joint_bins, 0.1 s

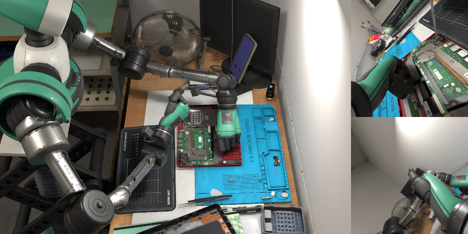R joints 53 53 -84 115 56 40 82, 396 29 251, -20 93 31, 95 11 28, 0, tips 54 100 77, 23 46 56, 5 45 53, -12 42 46, -29 41 43. L joints 53 4 -34 57 60 -81 -69, 555 -10 10, 0 1 -100, 6 100 1, 1, tips 18 -35 106, 18 -59 108, 7 -43 74, -10 -40 65, -21 -39 59. Torso joints 226. Base. Camera 439 -1183 1246, -2 73 -68, 100 -3 -6

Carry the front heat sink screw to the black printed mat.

132 129 123 128 117 131 136 0 128 128 128 128 128 128 128 128 128 128 128 128 128 128 128 128 128 128 128 128 128 128 7 128 128 128 128 128 128 128 128 128 128 128 128 128 128 128 128 128 128 128
